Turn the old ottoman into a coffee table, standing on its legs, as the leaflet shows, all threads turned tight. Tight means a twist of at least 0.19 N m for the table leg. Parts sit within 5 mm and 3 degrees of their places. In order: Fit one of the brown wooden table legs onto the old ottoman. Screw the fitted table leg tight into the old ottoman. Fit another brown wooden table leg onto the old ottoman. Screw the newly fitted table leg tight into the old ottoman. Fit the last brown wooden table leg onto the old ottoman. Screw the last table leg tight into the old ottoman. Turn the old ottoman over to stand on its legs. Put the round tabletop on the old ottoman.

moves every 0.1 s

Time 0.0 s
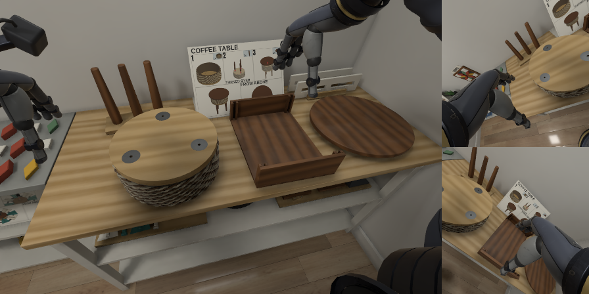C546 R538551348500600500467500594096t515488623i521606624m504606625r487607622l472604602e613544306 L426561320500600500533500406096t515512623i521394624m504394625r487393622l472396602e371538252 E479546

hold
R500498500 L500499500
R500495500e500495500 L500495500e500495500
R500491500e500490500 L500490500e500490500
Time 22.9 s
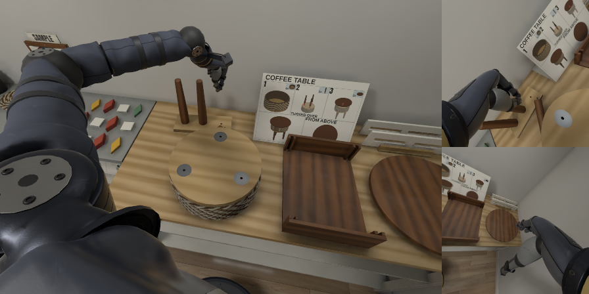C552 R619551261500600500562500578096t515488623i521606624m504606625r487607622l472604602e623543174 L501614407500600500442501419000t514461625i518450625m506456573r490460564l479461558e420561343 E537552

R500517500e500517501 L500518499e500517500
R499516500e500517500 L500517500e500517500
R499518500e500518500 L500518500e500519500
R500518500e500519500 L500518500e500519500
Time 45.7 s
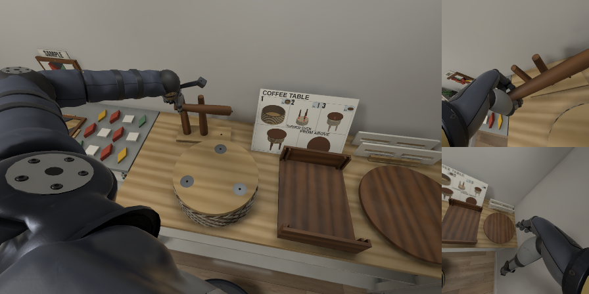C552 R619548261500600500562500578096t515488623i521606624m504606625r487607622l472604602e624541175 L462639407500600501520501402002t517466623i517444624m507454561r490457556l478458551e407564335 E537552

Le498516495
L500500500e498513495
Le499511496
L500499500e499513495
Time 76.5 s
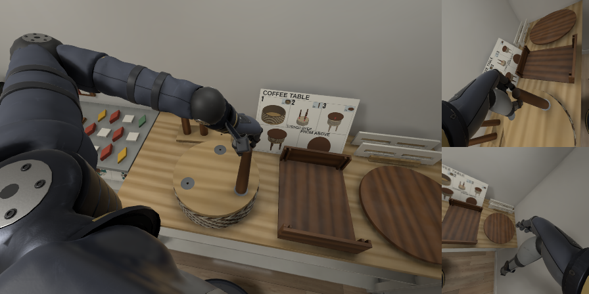C552 R619548261500600500562500578096t515488623i521606624m504606625r487607622l472604602e624541174 L518618339499600500413499450006t516468624i515437625m507455563r490457556l478458551e420553343 E537552

Re500500500 L502501494499539499500e490492494
L501501494499537499500
L500501494499536500500
L499501494499536500500t506471487i507533484
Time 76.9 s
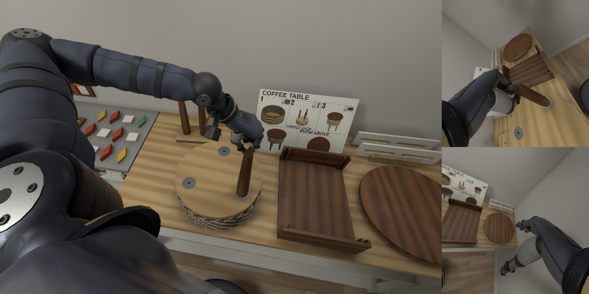C552 R619549261500600500562500578096t515488623i521606624m504606625r487607622l472604602e623541174 L518619339499600501400499509000t517456620i517447623m507455563r490457556l478458551e417551342 E537552

L499499495499537500500t503481491i505524488
L499499496499538500500t502482491i505523488e518500509
L499500496499540500500t502482492i505523489e523501511
L498500496499529500500t502484493i504521490e517501508
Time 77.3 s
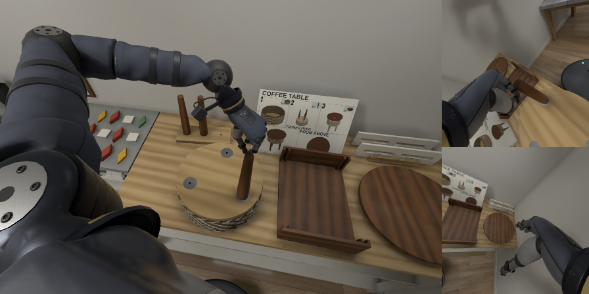C552 R619549261500600500562500578096t515488623i521606624m504606625r487607622l472604602e623541174 L519619339500600500420500559000t516455620i517447623m507455563r490457556l478458551e424551345 E537552

Lt502488495i503517492
Lt500510504i499494502m500501511r500503510l501503509
L497499498500500500500i498493503
Lt499509503i498491503
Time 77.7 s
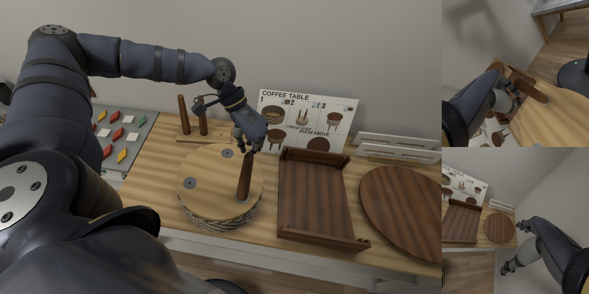C552 R619549261500600500562500578096t515488623i521606624m504606625r487607622l472604602e623541175 L519619339500600500422500563000t516463624i516441626m507457572r490460565l479461559e427551347 E537552

Li498494501r500500502l500500502
Lr500500501
Li499499500
Lt500501500i499499500
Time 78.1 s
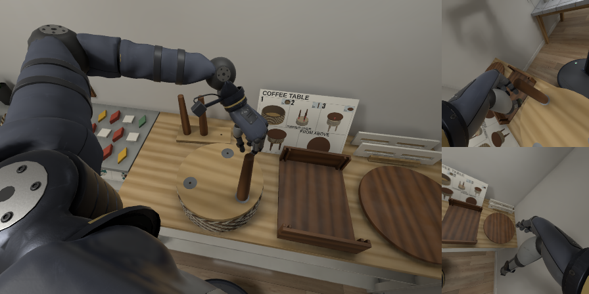C552 R619549261500600500562500578096t515488623i521606624m504606625r487607622l472604602e623541175 L519619339500600500422500563003t515465624i515438626m507456574r490460566l479461560e426551347 E537552

L499498499t500509500i499490499
L499495501t500517500i499480498
L499491502i499479498
L499488502i500491499
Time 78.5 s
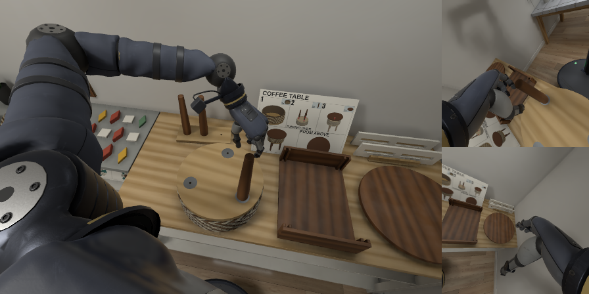C552 R619549261500600500562500578096t515488623i521606624m504606625r487607622l472604602e624541175 L519617340500600500422500563025t515479624i514421625m507456574r490460566l479461560e426551347 E537552

L500486501i501502500
L500485500i501505501
L500486499
L500488499
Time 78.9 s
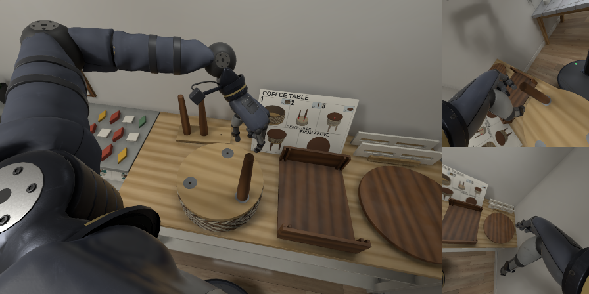C552 R619549261500600500562500578096t515488623i521606624m504606625r487607622l472604602e623541175 L519611340500600500422500563028t515483624i515423625m507456574r490460566l479461560e425549346 E537552

L501492497500494499500i500501500
L501496495500485499500
L501499493500476500500
L501500493500470500500e486495492
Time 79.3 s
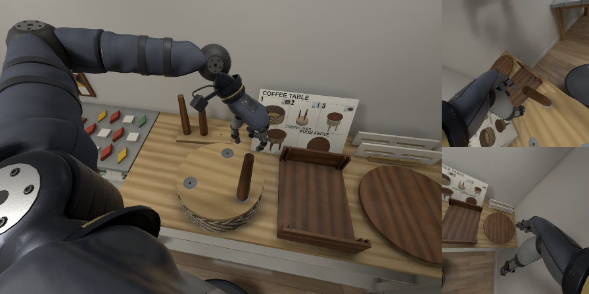C552 R619549261500600500562500578096t515488623i521606624m504606625r487607622l472604602e623541175 L519609337500600500409500541027t515483624i515424625m507456574r490460566l479461560e421548344 E537552

L500500493500467500500e487493492
L500499493500466500500
L501500493500466500500
L502501493500466500500
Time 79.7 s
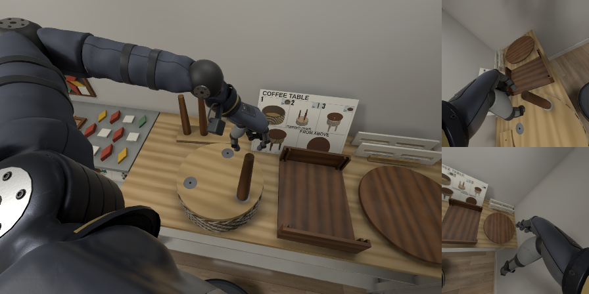C552 R619549261500600500562500578096t515488623i521606624m504606625r487607622l472604602e624541175 L519609335500600500400500492027t515483624i515424625m507456574r490460566l479461560e417547342 E537552

L503502495500466500500
L505502498500467500500
L504503498500469500500
L503504497501472499500
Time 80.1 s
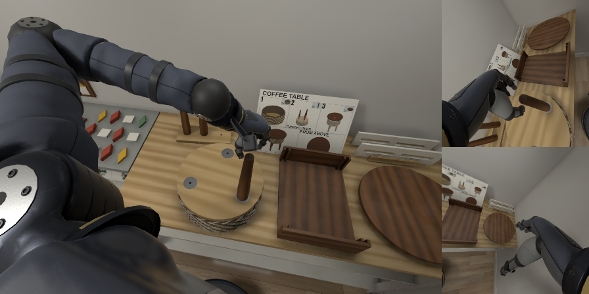C552 R619549261500600500562500578096t515488623i521606624m504606625r487607622l472604602e623541175 L520610333500600500415500448027t515483624i515424625m507456574r490460566l479461560e422547345 E537552

L500506496500479499500e519500508
L498506495500487500500
L498504496
hold
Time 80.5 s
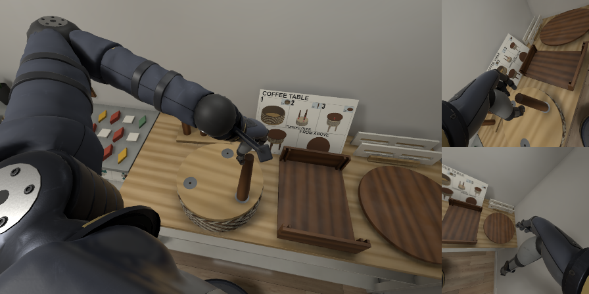C552 R619549261500600500562500578096t515488623i521606624m504606625r487607622l472604602e623541175 L520612331500600500425500434027t515483624i515424625m507456574r490460566l479461560e428548347 E537552

L499501500
hold
hold
L500503500500499500500t500491500i500509500
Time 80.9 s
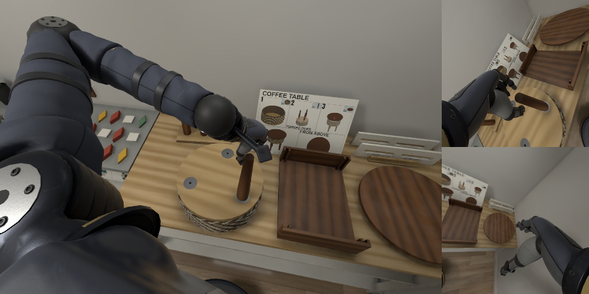C552 R619549261500600500562500578096t515488623i521606624m504606625r487607622l472604602e623541175 L520613331500600500424500435027t515483624i515424625m507456574r490460566l479461560e428548347 E537552

L499508501t500489500i500512500
L499512501t500489500i500512500
L499513501499500500500t500490500i501511500
L500511500t500498500i500501500
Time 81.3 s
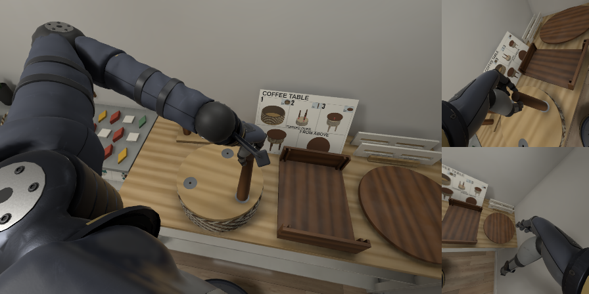C552 R619549261500600500562500578096t515488623i521606624m504606625r487607622l472604602e623541175 L520617332500600500425500434012t515472625i515434626m507456574r490460566l479461560e429550348 E537552

L500509500t501488496i502514495m500500499r500500498l500500499
L500506500t503475491i504526489m500500497r500500497l501500497
L500503500500501500500t504467486i506533485
L499502500500503500500i506531485m500500497r500500497l501499497
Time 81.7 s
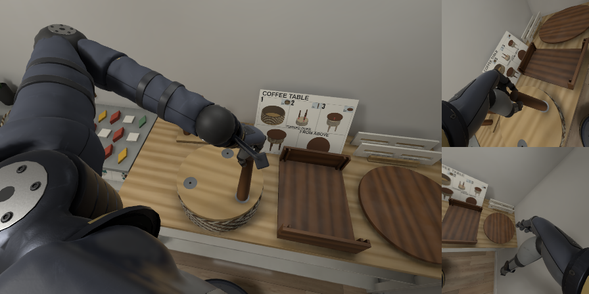C552 R619549261500600500562500578096t515488623i521606624m504606625r487607622l472604602e623541175 L520619332500600500424500435010t514472624i515436625m507456571r490460563l479461557e429551348 E537552

L499502500500505500500t505466486i507533485m500500497r500500497l501500498
L500502500500507501500i506533485m500500497l500500498
L500502500500509501500t504467486m500500497r500500497l500500498
L500502500499518500500
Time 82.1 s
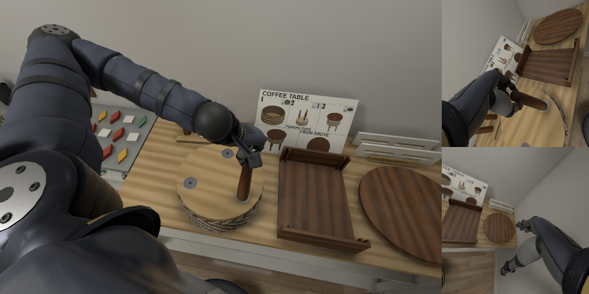C552 R619549261500600500562500578096t515488623i521606624m504606625r487607622l472604602e624541175 L520619332499600500417500445010t516471624i515436625m507456568r490460560l479460554e427551347 E537552

Re500501500 L500502499499530500500m500500497r500499497l500499498e483490492
L499502499500537500500
L499502499500537500500m500500497r500499498l500499498
L500502499499534500500
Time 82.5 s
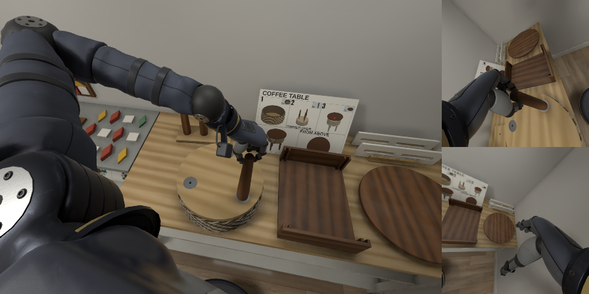C552 R619549261500600500562500578096t515488623i521606624m504606625r487607622l472604602e623541175 L520619332499600500400499492010t516471624i515436625m507456564r490459558l478459552e421547344 E537552

L499502500499532500500
L499502500500531500500m500499499r500499499l500499499
L499502500500532500500e510504505
L499502500500533500500
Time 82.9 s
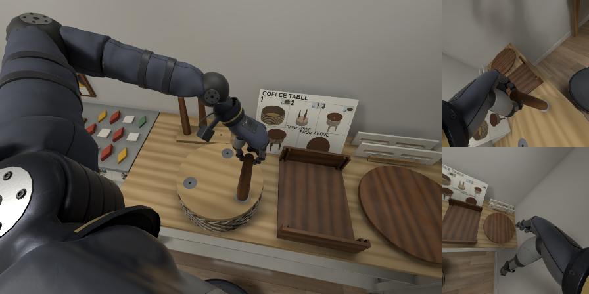C552 R619549261500600500562500578096t515488623i521606624m504606625r487607622l472604602e623542175 L520619332500600501407499538010t516471624i516436625m507455563r490458557l478458551e423546345 E537552

L499502500499537500500i506534484r499499499
L499502500500543501500
L499502500500548501500
L499502500499551500500e541505513
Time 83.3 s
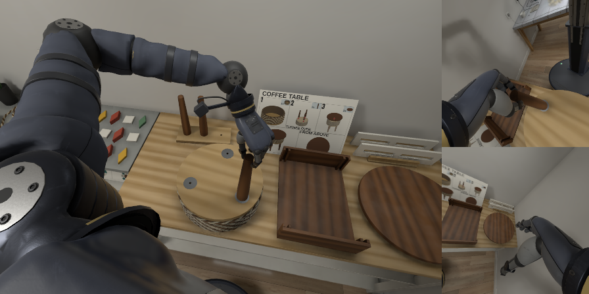C552 R619549261500600500562500578096t515488623i521606624m504606625r487607622l472604602e623541175 L520619332500600501448499586010t516471624i515436625m507455563r489458556l478458551e433549349 E537552

L499502500499552500500
L499502500500553501500e546500509
L499502500500553501500
L499502501500552501500e546500504
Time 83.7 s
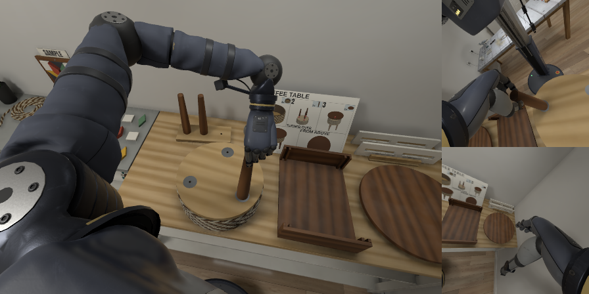C552 R619547261500600500562500578096t515488623i521606624m504606625r487607622l472604602e623541176 L520617332501600500522500597010t516471624i515436625m507455563r489458556l478458551e452548353 E537552

L499502501500552501500
L498502501501552500500e539496499
L498502501501548500500
L499502501500541501500
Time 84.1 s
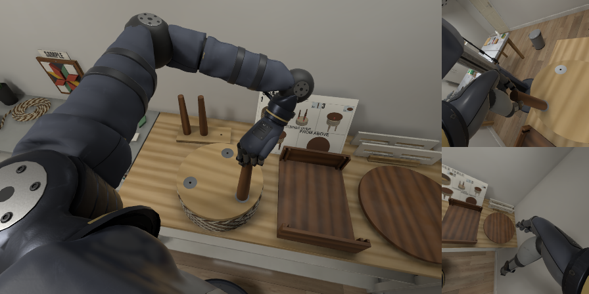C552 R619549261500600500562500578096t515488623i521606624m504606625r487607622l472604602e623541175 L520619332501600500581499558010t516471624i515436625m507455563r489458556l478458551e467549353 E537552

L499502502500529501500e516497498
L499502502500514500500t502468486r500499500
hold
hold
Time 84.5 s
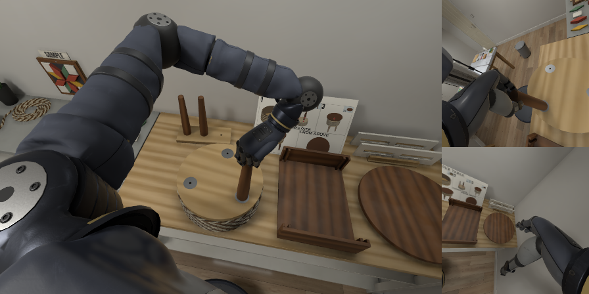C552 R619549261500600500562500578096t515488623i521606624m504606625r487607622l472604602e623541175 L520619332500600500591500542010t515471624i515436625m507455563r490457556l478458551e472548352 E537552

hold
L500500501
hold
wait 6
L500501501500498500500t502475491i505526489
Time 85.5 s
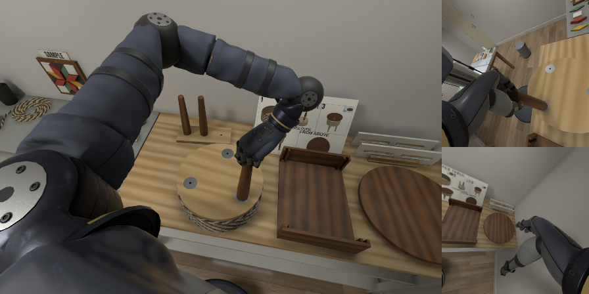C552 R619549261500600500562500578096t515488623i521606624m504606625r487607622l472604602e623541175 L520619332500600500591500542010t515471624i515436625m507455563r490457556l478458551e472548352 E537552

L500502501500496500500t500491498i501509498
L499502502501492500500t500501500i499499500
L499502502500485500500t501502500i499498500
L500502501500470500500t502503500i500497500
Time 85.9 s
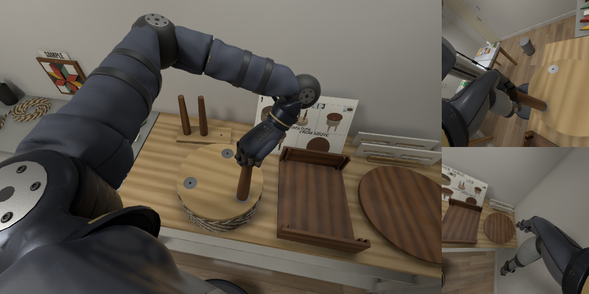C552 R619549261500600500562500578096t515488623i521606624m504606625r487607622l472604602e623541175 L520619332500600500584500554014t514473624i515433626m507455563r490457556l478458551e470549352 E537552

L500501501500457499500t501504500i500497500e475502502
Re500500500 L499500500500450499500t500504500i499497500m500501505r500502503l501502502
L499499500500449500500i500497499m500500506r500501503l500501503
L499499499500449500500t500501500i500499499m499500506r500502507l501502506
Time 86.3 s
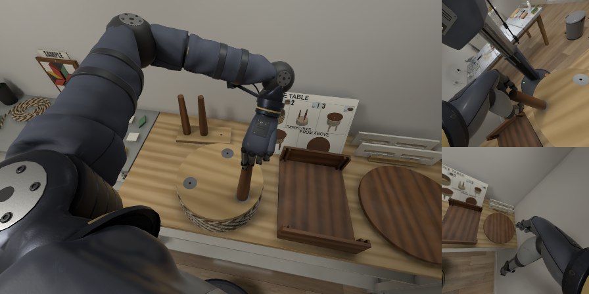C552 R619549261500600500562500578096t515488623i521606624m504606625r487607622l472604602e623541174 L520620332500600501530499595019t515477624i515429625m507456567r490458558l478460553e457549353 E537552

L499500499500449499500m499500506r500500504l500501504
L500499500500448499500i500501500r500500504e451499492
L500499500500448499500i500501501m500500502r500500502l500500502
L500500499500449499500m500500502r500500502
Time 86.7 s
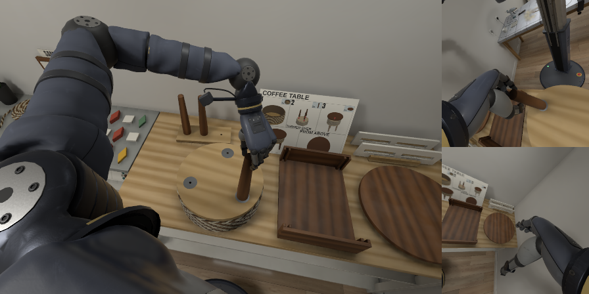C552 R619548261500600500562500578096t515488623i521606624m504606625r487607622l472604602e623541175 L520619332499600501456499590019t515477624i515429625m506456572r490459563l478461557e438549350 E537552

L500499499500450499500r500500502e462493487
L500499499500455499500l501500501
L500499499500461499500r500501501l501500501
L500501498500465499500r500501501
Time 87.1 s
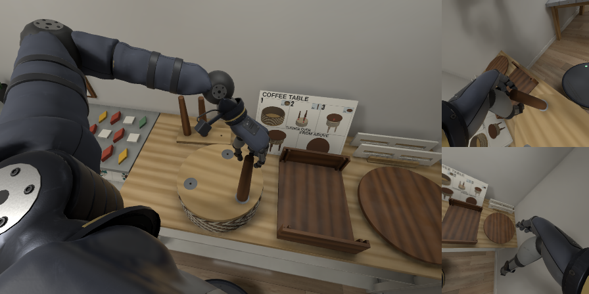C552 R619550261500600500562500578096t515488623i521606624m504606625r487607622l472604602e624542174 L520621332499600500409499542019t515477624i515429626m506456574r490459565l479461559e425548346 E537552

L500500499500466499500l500500501
L500500499500467500500e489509495
L500500499500467500500e491520497
Re500501501 L500500500500463500500e497526498
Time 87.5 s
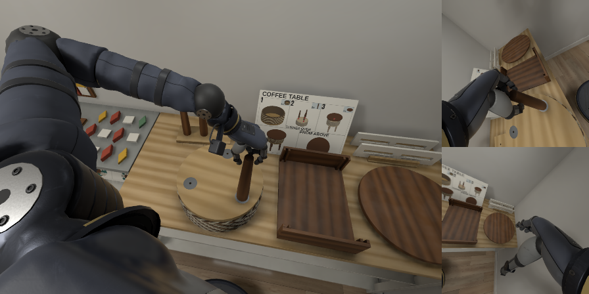C552 R619549261500600500562500578096t515488623i521606624m504606625r487607622l472604602e623541174 L520620332499600500400499494019t515477624i515429626m506456574r490460566l478461560e419551344 E537552

L500499501501460500500e505528501
L501499501501461500500
L501499501500465499500
L501500501500475499500
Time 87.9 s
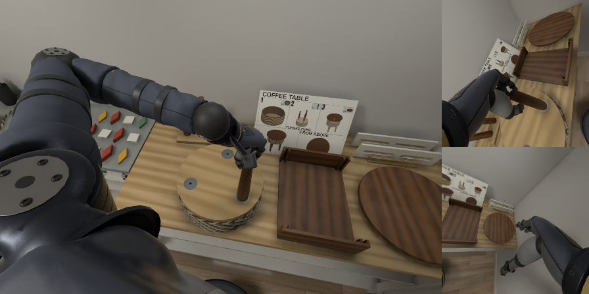C552 R619550261500600500562500578096t515488623i521606624m504606625r487607622l472604602e623541174 L520620332500600499418500442019t515477624i515430626m506456574r490460566l478461560e424561345 E537552

L501500500501488500500
hold
hold
hold
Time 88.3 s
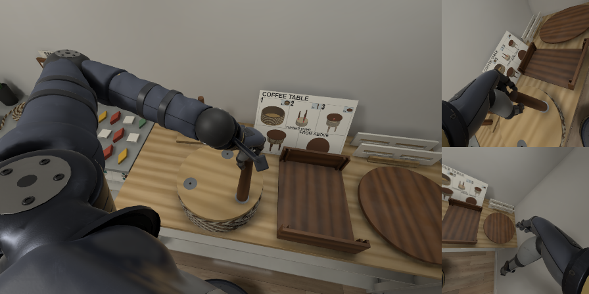C552 R619550261500600500562500578096t515488623i521606624m504606625r487607622l472604602e623541174 L520620332500600500425500434019t515477624i515430626m506456574r490460566l478461560e426562346 E537552

hold
Lt500497501i500505500
L500501500499502501500t500489501i500512500
L500501500499504501500t500489500i500509500
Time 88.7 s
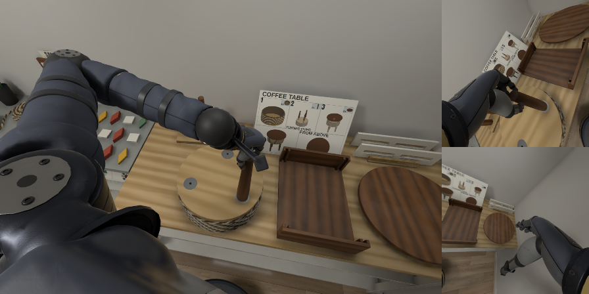C552 R619550261500600500562500578096t515488623i521606624m504606625r487607622l472604602e623541174 L520620332500600500424500435014t515474625i515434626m506456574r490460566l478461560e426562346 E537552

L500500500500506500500t500497499i500503499
L499500500500508500500t501487496i502515495m500500499r500500499l501500499
L499500501500511500500t502475490i504527489m500500497r500500497l501500497
L500500500500523500500t503465485i507536483
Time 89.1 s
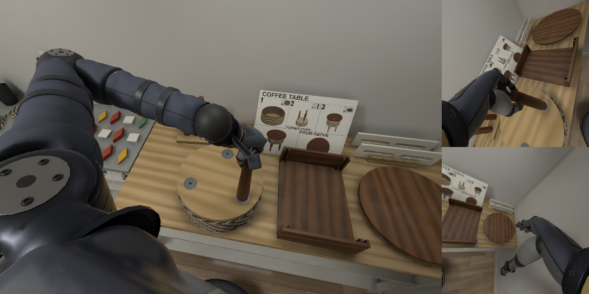C552 R619550261500600500562500578096t515488623i521606624m504606625r487607622l472604602e623541174 L520620332499600500417499445011t516472625i515435626m506456573r490460565l479461558e424561345 E537552

L500500499500535500500m500500497r500500497e484487493
L499500499500539500500i507535483m500500497r500500497l500500498
L499500500499538500500m500500497l501500498
L500500500499537500500m500500497r500500497l501499498
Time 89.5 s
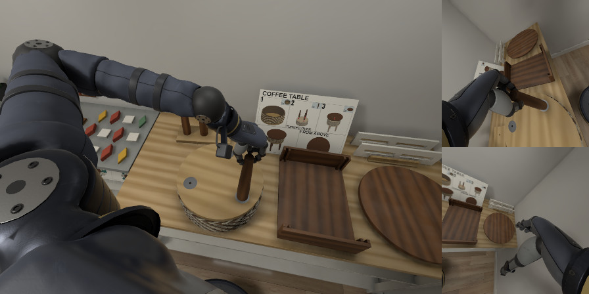C552 R619549261500600500562500578096t515488623i521606624m504606625r487607622l472604602e623541175 L520620332499600500400499495010t516471624i515436626m506456569r490460561l479461555e419556343 E537552

L500500500500537500500m500500497r500499497l500499498
L499500500500537500500
L499500500500538500500m500500497r500499497l500500498
L499500500500543500500e524503511
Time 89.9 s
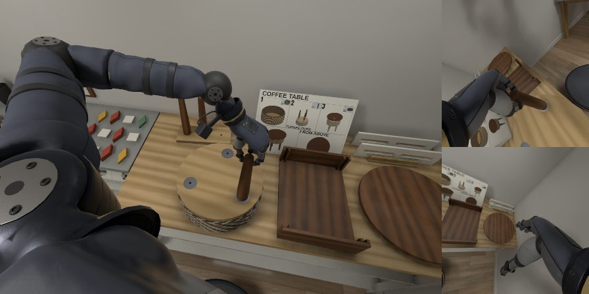C552 R619549261500600500562500578096t515488623i521606624m504606625r487607622l472604602e623541175 L520620332499600501412499547010t516471624i515436626m506455566r490459558l479460553e423556345 E537552

L499500500500548500500t501466486m500500497r500499498l500499498
L499500500500551501500
L499500500500552501500e546502514
L499500501500552501500r499499499
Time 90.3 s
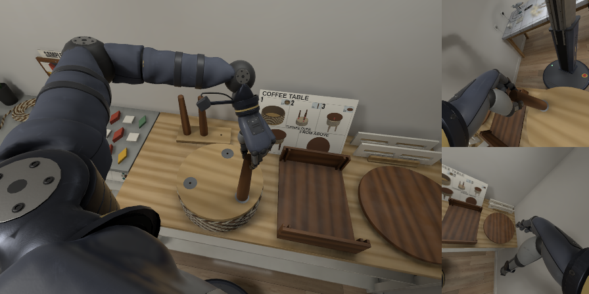C552 R619549261500600500562500578096t515488623i521606624m504606625r487607622l472604602e623541175 L520620332500600501466499594010t516471624i515436626m506455563r490458557l478459551e438557350 E537552

L500500501500552501500
L500500500500552500500e546498506
L499500501501552500500e543493503
Re500500501 L499500501501552500500
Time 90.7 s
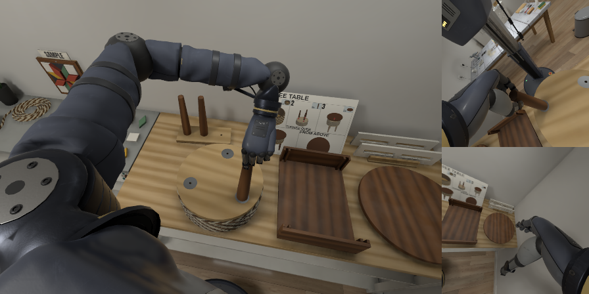C552 R619550261500600500562500578096t515488623i521606624m504606625r487607622l472604602e623541174 L520621332501600500541499591010t515471624i515435626m506456563r489458556l478459551e457557353 E537552

L500500501501550501500e536495499
Re500502502 L500500501501544501500
L500500501501535500500e522484499
L500499501501520500500
